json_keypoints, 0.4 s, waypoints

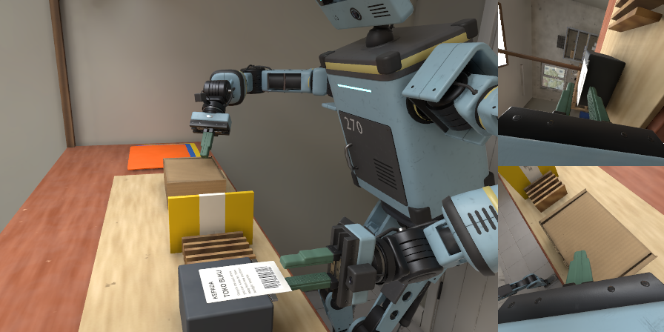R 537 -105 111, 28 58 -76, 90 -43 0, 0. L 499 468 86, 100 1 0, 0 0 -100, 26. Base. Camera 680 895 385, -25 -92 -29, -97 26 3
{"right": {"points": [503.5, -175.1, 202.0, 528.1, -100.6, 110.6, 546.1, -109.3, 110.6]}, "left": {"points": [379.2, 467.0, 85.5, 499.2, 468.3, 62.6, 499.1, 468.2, 108.6]}, "base": [0.0, 0.0, 0.000]}

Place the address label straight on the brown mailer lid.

{"right": {"points": [558.1, -202.3, 221.1, 582.6, -128.1, 129.5, 600.7, -136.7, 129.6]}, "left": {"points": [394.2, 466.8, 85.5, 514.2, 468.0, 75.2, 514.2, 468.0, 95.2]}, "base": [0.0, 0.1, 0.000]}
